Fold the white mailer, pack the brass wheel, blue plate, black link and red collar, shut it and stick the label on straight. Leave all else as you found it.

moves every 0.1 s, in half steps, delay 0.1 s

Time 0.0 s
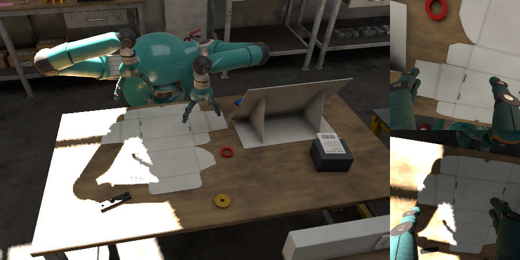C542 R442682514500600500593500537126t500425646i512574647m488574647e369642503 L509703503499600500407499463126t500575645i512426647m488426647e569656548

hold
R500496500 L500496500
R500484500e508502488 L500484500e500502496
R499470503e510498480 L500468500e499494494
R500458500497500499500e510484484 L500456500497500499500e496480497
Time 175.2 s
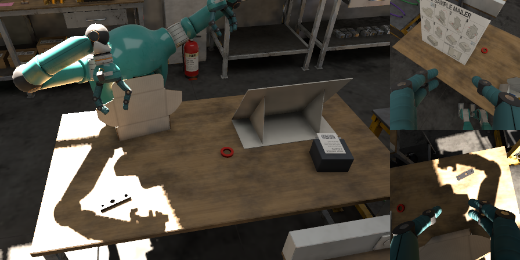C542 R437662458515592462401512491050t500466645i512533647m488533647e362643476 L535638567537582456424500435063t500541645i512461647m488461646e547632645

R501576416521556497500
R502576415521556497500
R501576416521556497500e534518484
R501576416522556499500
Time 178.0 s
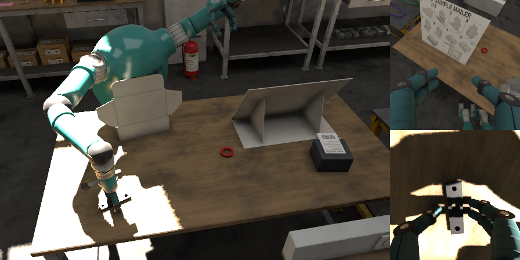C542 R435724413499600502450498586047t500467645i512532647m488531647e384666466 L535638567537582456424500435063t500541645i512461647m488461646e547632644

Rt500505500i500495500m500495500
R499504503t500506500i500495500m500495500
Ri500495500m500495500
Rt500506500i500495500m500495500
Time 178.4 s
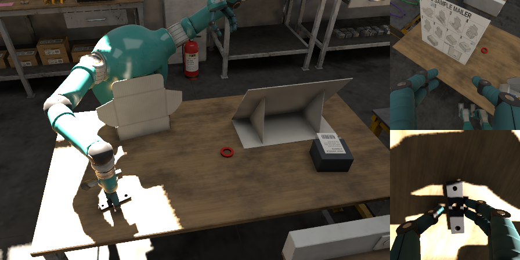C542 R435723412499600502450498586037t500471646i512526647m488525647e384666466 L535638567537582456424500435063t500541645i512461647m488461646e547632644

Rt500506500i500495500m500494500
Rt500506500i500495500m500498500
Rt500506500i500495500m500500499
Rt500506500i500495500m500501500
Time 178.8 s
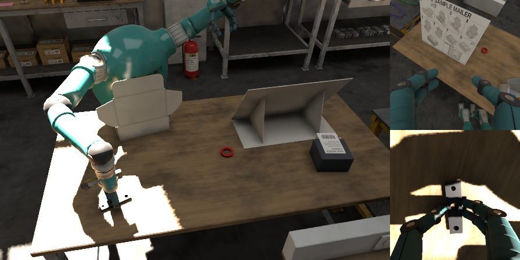C542 R435723413499600502450498586027t500477646i512521647m488521647e384666466 L535638567537582456424500435063t500541645i512461647m488461646e547632644

Rt500501500i500499500m500499500
Rt500506498i500495498m500494499
Rt500512495i500490496m500490497
Rt500516494i500487495m500488496
Ri500488496
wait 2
R500486500
R500464500
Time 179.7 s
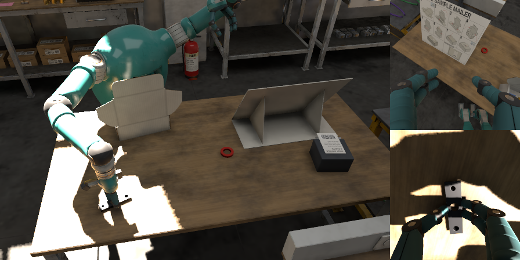C542 R435723413499600502450497586023t500479645i512519646m488519646e384666466 L535638567537582456424500435063t500541645i512461647m488461646e547632644

R504440498
R502428499
R502434499
R502450499
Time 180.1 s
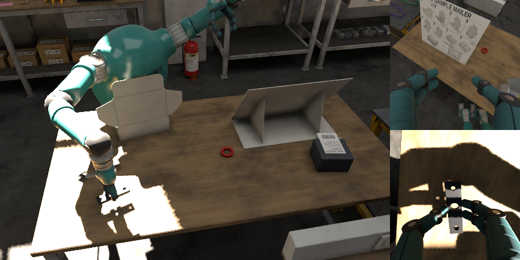C542 R435711412499600503449497586023t500479645i512519646m488519646e386662466 L535638567537582456424500435063t500541645i512461647m488461646e547632644

R502474499
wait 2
R500498500
hold
B499500496
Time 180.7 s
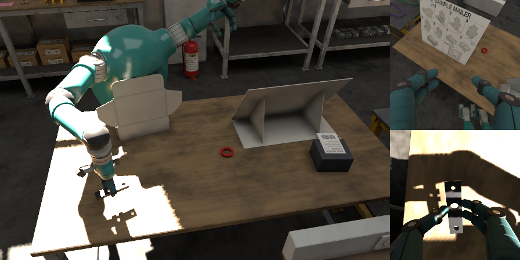C542 R436706412498600503449497586023t500479645i512519646m488519646e388660466 L535638567537582456424500435063t500541645i512461647m488461646e547632644

B497501483
B495502466
B492504451
B490504440
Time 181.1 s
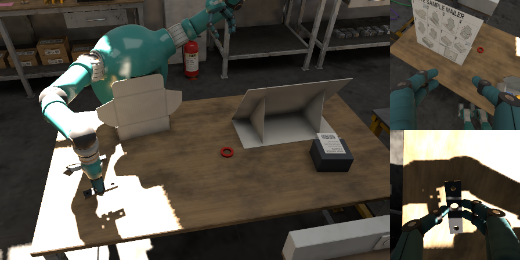C542 R422706413498600503455497589023t500479645i512519646m488519646e381660469 L532638560534582454420500440063t500541645i512461647m488461646e549632639

B490505434
B490505434
B491504441
B492503452
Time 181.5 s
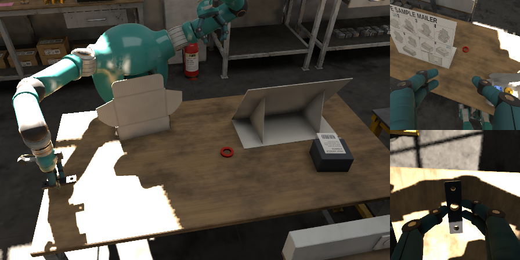C542 R385706421499600503474497596023t500479645i512519646m488519646e355660484 L520638545525582448410500457063t500541645i512461647m488461646e552632619

B495502467
B498501484
R502500499
hold
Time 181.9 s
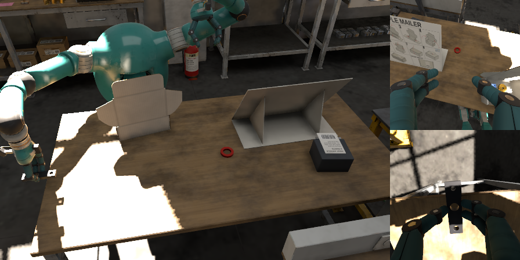C542 R369706427500600503482497598023t500479645i512519646m488519646e342660494 L515638539520582446407500464063t500541645i512461647m488461646e553632607

hold
hold
hold
hold
R505496529500490500500
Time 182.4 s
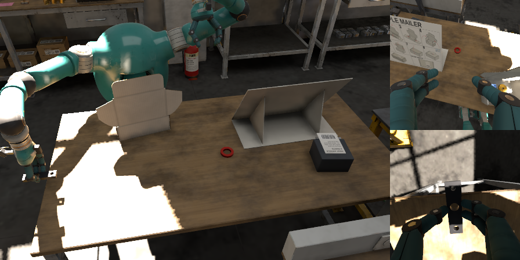C542 R369707426499600503481497598023t500479645i512519646m488519646e343660494 L515638539520582446407500464063t500541645i512461647m488461646e553632608

R511494561498478501500
R513492589498470501500
R515490603497466499500
R516490610497464499500
